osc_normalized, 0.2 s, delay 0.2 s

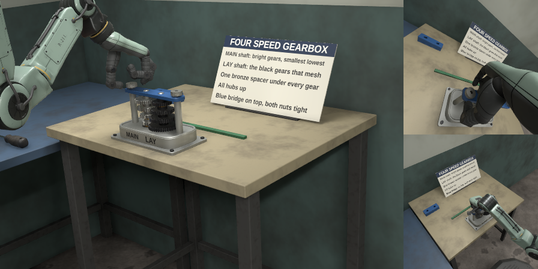R 512 79 134, 1 0 -100, 94 -33 1, 30, tips 21 22 129, 22 91 130, 8 52 88, -14 49 78. Base. Camera -427 -1104 494, 67 67 -32, 69 -72 -6

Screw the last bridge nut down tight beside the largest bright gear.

[-0.001, 0.000, 0.079, 0.000, 0.000, 0.000, 0.47, 0.000, 0.000, 0.000, 0.000, 0.000, 0.000, 0.000, 0.000, 0.000, 0.000, 0.000, 0.000, 0.000, 0.000, 0.000]
